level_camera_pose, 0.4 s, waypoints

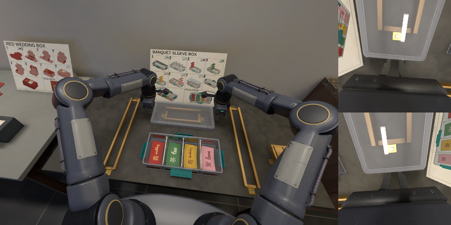R 253 620 506, 1 100 0, 12 0 99, 20. L -101 620 549, -1 100 0, -12 0 -99, 20. Base. Camera 655, 0 76 65, 100 0 0
R563655377501600500512500599020 L475655387499600500488500401020 B500500500

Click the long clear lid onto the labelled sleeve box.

R561644369500600500512500599020 L475644379500600500488500401020
